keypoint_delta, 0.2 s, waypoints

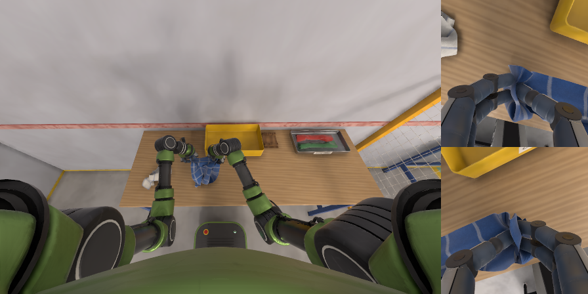R -24 780 393, 0 100 10, 95 3 -30, 0, tips 0 -7 141, 12 8 144, -12 8 144. L -179 778 398, 0 99 10, 97 -2 23, 0, tips 0 6 142, 12 -8 144, -12 -8 144. Base. Head 0 58. Camera 978, 0 85 53, 100 0 0

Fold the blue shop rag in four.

R529465489503499505504498508t500521488i500484492m500484492 L527464485500500506499499508t500479487i500518491m500518491 B500500500
